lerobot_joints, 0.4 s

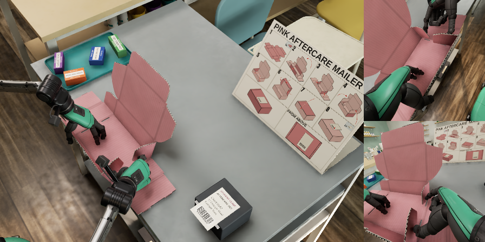R joints 54 55 -59 96 78 -31 44, 586 -129 866, 1 71 -70, 100 -1 1, 51, tips 15 3 123, 15 94 125, 6 44 74, -10 40 66, -22 39 60. L joints 65 29 -60 94 56 -84 28, 517 51 856, -30 7 -95, -85 43 30, 78, tips 19 -22 125, 21 -106 124, -2 -123 120, -12 -107 122, -28 -104 102. Torso joints 228. Base. Camera 324 -758 1895, 38 50 -78, 80 -60 0
{"right_j1.pos": 54.3, "right_j2.pos": 54.5, "right_j3.pos": -58.8, "right_j4.pos": 95.8, "right_j5.pos": 78.1, "right_j6.pos": -30.5, "right_j7.pos": 44.1, "right_grip.pos": 53, "right_thumb_x.pos": 15.3, "right_thumb_y.pos": 2.9, "right_thumb_z.pos": 122.8, "right_index_x.pos": 14.6, "right_index_y.pos": 94.1, "right_index_z.pos": 124.9, "right_middle_x.pos": 6.2, "right_middle_y.pos": 43.7, "right_middle_z.pos": 74.1, "right_ring_x.pos": -9.9, "right_ring_y.pos": 39.9, "right_ring_z.pos": 65.9, "right_little_x.pos": -21.5, "right_little_y.pos": 39.1, "right_little_z.pos": 59.8, "left_j1.pos": 65.1, "left_j2.pos": 28.9, "left_j3.pos": -59.6, "left_j4.pos": 93.6, "left_j5.pos": 56.1, "left_j6.pos": -84.3, "left_j7.pos": 28.0, "left_grip.pos": 81, "left_thumb_x.pos": 19.4, "left_thumb_y.pos": -21.6, "left_thumb_z.pos": 125.5, "left_index_x.pos": 21.0, "left_index_y.pos": -106.2, "left_index_z.pos": 123.9, "left_middle_x.pos": -1.8, "left_middle_y.pos": -123.0, "left_middle_z.pos": 120.2, "left_ring_x.pos": -12.3, "left_ring_y.pos": -107.3, "left_ring_z.pos": 121.9, "left_little_x.pos": -28.1, "left_little_y.pos": -104.4, "left_little_z.pos": 102.2, "t1.pos": 227.8, "forward.pos": 0.0, "left.pos": 0.0, "turn_left.pos": 0.0}

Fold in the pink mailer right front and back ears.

{"right_j1.pos": 55.4, "right_j2.pos": 52.1, "right_j3.pos": -59.7, "right_j4.pos": 96.7, "right_j5.pos": 68.4, "right_j6.pos": -31.2, "right_j7.pos": 54.9, "right_grip.pos": 71, "right_thumb_x.pos": 17.8, "right_thumb_y.pos": -12.0, "right_thumb_z.pos": 122.5, "right_index_x.pos": 16.6, "right_index_y.pos": 100.3, "right_index_z.pos": 125.2, "right_middle_x.pos": 6.2, "right_middle_y.pos": 43.7, "right_middle_z.pos": 74.2, "right_ring_x.pos": -9.7, "right_ring_y.pos": 40.5, "right_ring_z.pos": 65.8, "right_little_x.pos": -21.4, "right_little_y.pos": 39.2, "right_little_z.pos": 59.8, "left_j1.pos": 65.4, "left_j2.pos": 27.4, "left_j3.pos": -60.2, "left_j4.pos": 90.0, "left_j5.pos": 58.2, "left_j6.pos": -85.6, "left_j7.pos": 26.1, "left_grip.pos": 81, "left_thumb_x.pos": 18.9, "left_thumb_y.pos": -22.8, "left_thumb_z.pos": 125.4, "left_index_x.pos": 20.9, "left_index_y.pos": -105.9, "left_index_z.pos": 123.5, "left_middle_x.pos": 2.5, "left_middle_y.pos": -123.1, "left_middle_z.pos": 121.5, "left_ring_x.pos": -12.4, "left_ring_y.pos": -107.3, "left_ring_z.pos": 121.9, "left_little_x.pos": -28.1, "left_little_y.pos": -104.4, "left_little_z.pos": 102.2, "t1.pos": 226.9, "forward.pos": 0.1, "left.pos": 0.2, "turn_left.pos": 0.0}
